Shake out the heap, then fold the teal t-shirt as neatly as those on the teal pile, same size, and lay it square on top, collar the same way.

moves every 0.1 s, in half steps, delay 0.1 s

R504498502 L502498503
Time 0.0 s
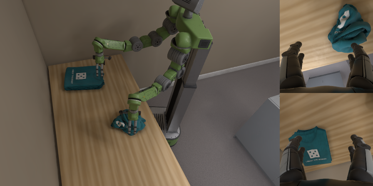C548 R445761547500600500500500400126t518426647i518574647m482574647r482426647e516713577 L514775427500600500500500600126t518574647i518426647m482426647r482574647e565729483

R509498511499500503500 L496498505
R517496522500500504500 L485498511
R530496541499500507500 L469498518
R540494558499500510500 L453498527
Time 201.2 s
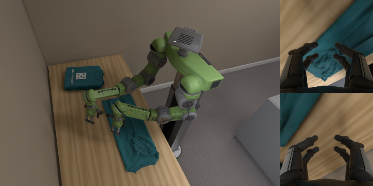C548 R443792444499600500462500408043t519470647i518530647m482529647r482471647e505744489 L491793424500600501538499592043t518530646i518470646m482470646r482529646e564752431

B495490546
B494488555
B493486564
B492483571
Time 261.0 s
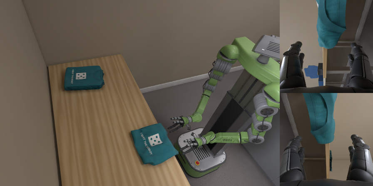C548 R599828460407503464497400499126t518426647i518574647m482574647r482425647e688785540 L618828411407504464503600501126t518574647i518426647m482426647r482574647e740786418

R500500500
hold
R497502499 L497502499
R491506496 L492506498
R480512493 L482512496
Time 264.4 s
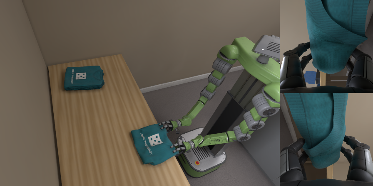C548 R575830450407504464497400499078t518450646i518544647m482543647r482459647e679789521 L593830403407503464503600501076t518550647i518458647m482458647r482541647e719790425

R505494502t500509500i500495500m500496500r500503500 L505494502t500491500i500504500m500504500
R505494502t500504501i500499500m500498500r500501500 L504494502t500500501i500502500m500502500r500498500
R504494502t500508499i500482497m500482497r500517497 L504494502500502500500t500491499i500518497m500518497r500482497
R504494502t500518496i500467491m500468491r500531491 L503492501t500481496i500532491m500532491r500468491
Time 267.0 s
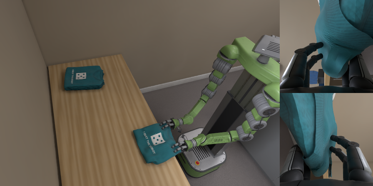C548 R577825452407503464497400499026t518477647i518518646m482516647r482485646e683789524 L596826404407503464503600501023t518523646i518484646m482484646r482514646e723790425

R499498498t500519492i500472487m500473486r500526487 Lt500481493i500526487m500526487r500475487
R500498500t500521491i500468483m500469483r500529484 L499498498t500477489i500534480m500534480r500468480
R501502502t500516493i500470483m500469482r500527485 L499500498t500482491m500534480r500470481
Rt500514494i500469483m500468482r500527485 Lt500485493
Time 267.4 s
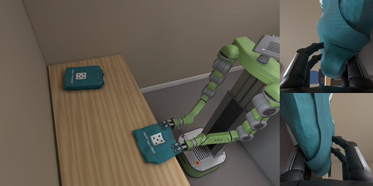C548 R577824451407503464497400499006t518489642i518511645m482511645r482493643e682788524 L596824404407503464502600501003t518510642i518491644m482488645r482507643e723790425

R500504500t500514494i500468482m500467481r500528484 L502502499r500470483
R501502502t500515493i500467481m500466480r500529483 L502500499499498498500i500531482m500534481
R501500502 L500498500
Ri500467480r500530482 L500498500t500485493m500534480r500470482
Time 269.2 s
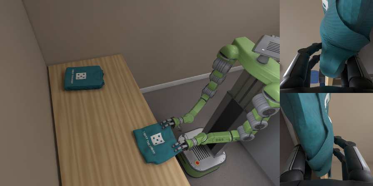C548 R577821451407505463495400498005t518490643i518510645m482511645r482492644e684788526 L596821404407505464504600502002t518510643i518492645m482488646r482508644e726789424

R502458503503500494500 L503456501502500495500
R500456500503500494500 L500456500502500495500
R496456498503500494500 L495456498503500494500
R494456497503500494500 L494456497503500494500
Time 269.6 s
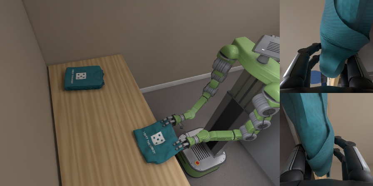C548 R577813452407510464491400496005t518489643i518510645m482511645r482492644e686785528 L596813404407509464509600504002t518510643i518492645m482488646r482508644e729788424

R492456498502500495500 L491456496503500494500
R491458496502500495500 L489458497502500495500
R488462495502500495500 L489464497502500495500
R488470495502500496500 L491472496502500495500
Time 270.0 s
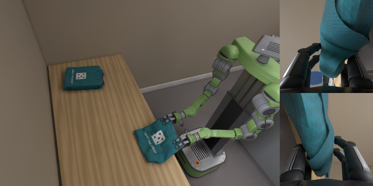C548 R576804451408515464486401495005t518489643i518510645m482510645r482492644e686782528 L594804403408514464513599506002t518510643i518492645m482489646r482508644e728786425

R492480498502500496500 L494480497t500483492
R497490499 L496488498
L500494500
L501498502500500500500
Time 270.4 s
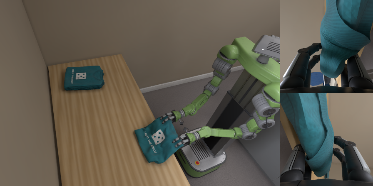C548 R574800450409518464483402493005t518489643i518510645m482510645r482492644e686780526 L592800402408517464516599507003t518510643i518492645m482489646r482508644e727785425

Lr500468480
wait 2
L502498499
L503498498
hold
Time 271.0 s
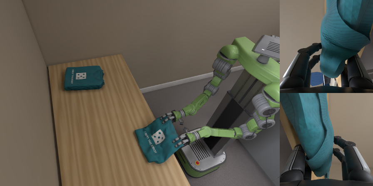C548 R574800450409518464483402493005t518489643i518510645m482510645r482492644e686780526 L592800402408517464516598507003t518510643i518492645m482489646r482508644e727785425

hold
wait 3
R497490499 L497492499501500497500
R495482498501500497500 L494482497
R489470497502502495500 L490472494502500495500
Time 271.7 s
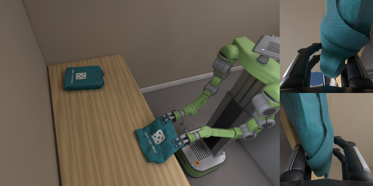C548 R573800450409518464483402493005t518489643i518510645m482510645r482492644e685780526 L592799402408518464517598507003t518510643i518492645m482489646r482508644e727785425

R484462495503502494500 L486464492503500494500e479500500
R481456495503500494500 L482456492502500492500
R479454496502500492500 L480452493502500492500
R479452496504500491500 L482452492502500492500
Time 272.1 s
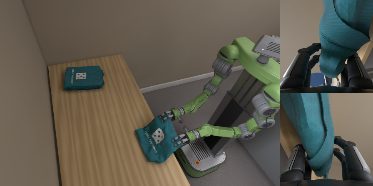C548 R570793449409522465479402492005t518489643i518510645m482510645r482492644e683776524 L589793400409522465521597508003t518510643i518492645m482489646r482508644e723784425

R481450495504500491500i500468480 L482452492504500491500t500483491
R483450494505500493500 L482450492504500491500
R483450494503500494500r500531482 L482450492502500492500
R483448494502500492500 L482450492502500492500
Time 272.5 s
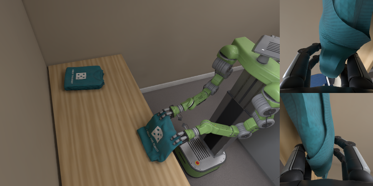C548 R566783448411529465473404489005t518489643i518510645m482510645r482492644e679772520 L585783399411529465527596511003t518510643i518492645m482489646r482508644e716782425

R483450494504500491500 L482450492504500491500
R483450494504500491500m500466479r500531481 L482450492504500491500
R483448494504500491500 L482448492504500491500
R483448494504500491500 L484450493504500491500
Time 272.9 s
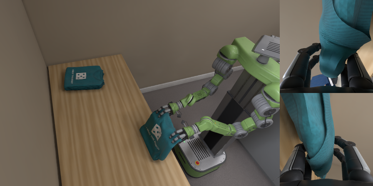C548 R562773446413535466468406487005t518489643i518510645m482510645r482492644e674768516 L580774397413535466533594513003t518510643i518492645m482489646r482508644e707780424

R483448494504500491500i500468480 L484448493504500491500
R484448495502502492500 L485448494504500491500
R485446494502500492500 L487448493504500491500
R489448497504500491500 L490448494502498492500
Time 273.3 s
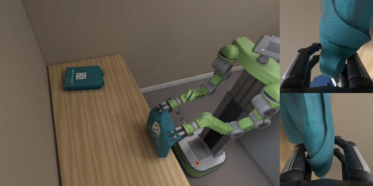C548 R558763445415541467462409485005t518489643i518509645m482510645r482492644e668764510 L577764396415542467539591515003t518511643i518492645m482489646r482508645e697776423

R492446498504500491500 L491448496502498492500
R494446497502500492500e467480475 L492448498502500492500
R495446498503500494500e464488472 L494446497502500492500
R495448498503500494500e459490468 L496444498503500494500
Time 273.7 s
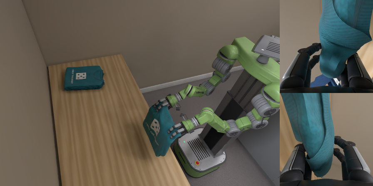C548 R555753444418547468456412483005t518489643i518509645m482510645r482492644e661759506 L574753395418547468544588517003t518511643i518492645m482489646r482508645e687770422

R495446498502500492500e459486468 L496446498503500494500
R497450499502500492500e462480473 L497448499503500494500e477480497
R498452501503500494500e480488486 L497454499503500494500e461468492
R500462500t500518491 L500462500503500494500
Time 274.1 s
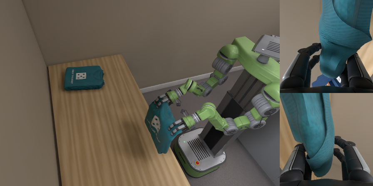C548 R554743443420552469452414482005t518489643i518509645m482510645r482492644e654756500 L573743394420551469548586519003t518511643i518492645m482489645r482508645e679763421

R500472500502500496500 L502472499502500495500
R503486501 L503486501
hold
hold
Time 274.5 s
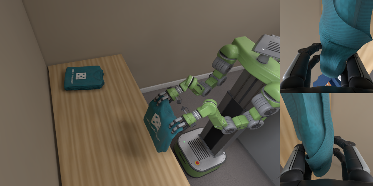C548 R554737443422554470449416480005t518489643i518509645m482510645r482492644e650753498 L573737394422555469551584520003t518511643i518492645m482489645r482508645e675758420

hold
hold
R501498502
hold
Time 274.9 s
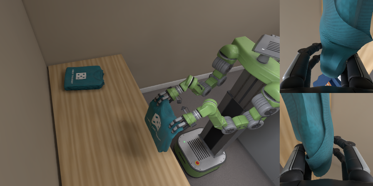C548 R554737443422554470449416480005t518489643i518509645m482510645r482492644e650753498 L573737394422555469551584520003t518511643i518492645m482489645r482508645e675758420

R504498502
hold
hold
R503498501
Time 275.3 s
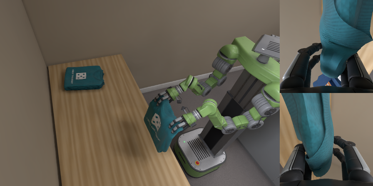C548 R554737443422554470450416480005t518489643i518509645m482510645r482492644e651753498 L573737394422555469551584520003t518511643i518492645m482489645r482508645e675758420

hold
hold
hold
hold
B501499500
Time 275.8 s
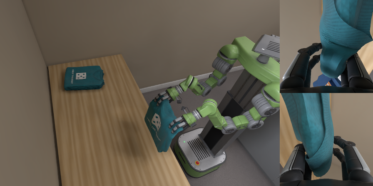C548 R554737443422554470449416480005t518489643i518509645m482510645r482492644e651753498 L573737394422555469551584520003t518511643i518492645m482489645r482508645e675758420

B503496499
R501498502 B505490498
B509484497
B512478496
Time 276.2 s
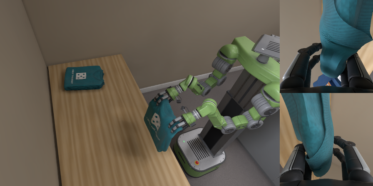C548 R553737444421554470450416480005t518489643i518509645m482510645r482492644e649753499 L571737395422555470551584520003t518511643i518492645m482489645r482508645e673758421

B515473494
B518468493
B521463492
B524458492
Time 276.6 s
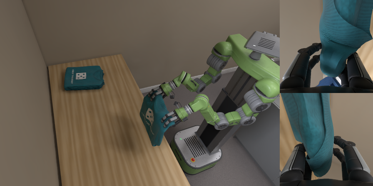C548 R542737455421554471449416481005t518489643i518509645m482510645r482492644e640753507 L560737405421555471551584519003t518511643i518492645m482489645r482508645e662758430

B526454491
B528449490
B530446489
B532443488
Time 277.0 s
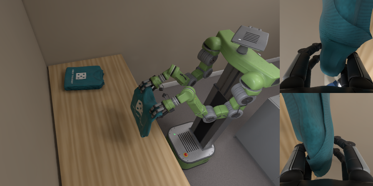C548 R525737472420554473449416482005t518489643i518509645m482510645r482492644e624752523 L542737422421555473552584518003t518511643i518492645m482489645r482508645e645758444

B534440488
B535437487
B536435487
B536434487
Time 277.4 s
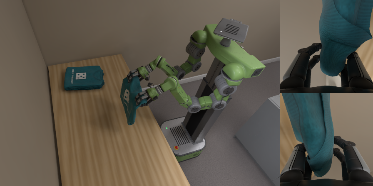C548 R503737497419554476448416484005t518489643i518509645m482510645r482492644e603752543 L518737446420555476552584516003t518511643i518492645m482489645r482508645e621758464

B537433487
B537432486
B537432486
B537433486
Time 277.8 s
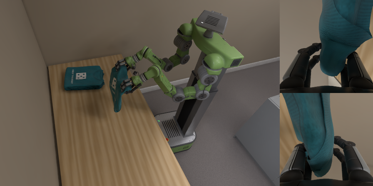C548 R479737525419554479448416486005t518489643i518509645m482510645r482492644e582752568 L492737474419555479553584514003t519511643i518492645m482489645r482508645e597758488

B537435487
B536436487
B535437487
B533440488
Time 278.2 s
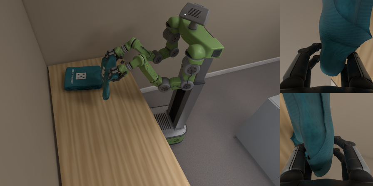C548 R457737554418554482447416488005t518489643i518509645m482510645r482492644e561752592 L468737502418555482553584512003t519511643i518492645m482489645r482508645e573758512

B532443489
B530447489
B528450490
B525454491
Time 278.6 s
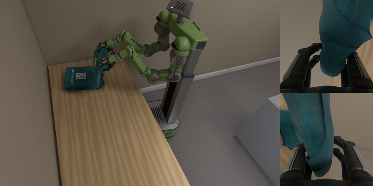C548 R438737580417554485447416490005t518489643i518509645m482510645r482492644e543753615 L447737528418555484554584510003t519511643i518492645m482489645r482508645e553758534

B523459492
B520464492
B518469493
B515474495
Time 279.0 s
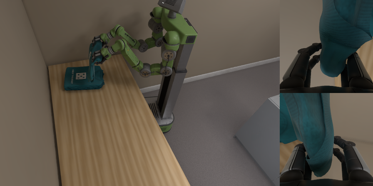C548 R425737599417554487446416492005t518489643i518509645m482510645r482492644e531753631 L433737547417555486554584508003t519511643i518492645m482489645r482508645e538758550

B511480496
B508485497
B505491498
hold
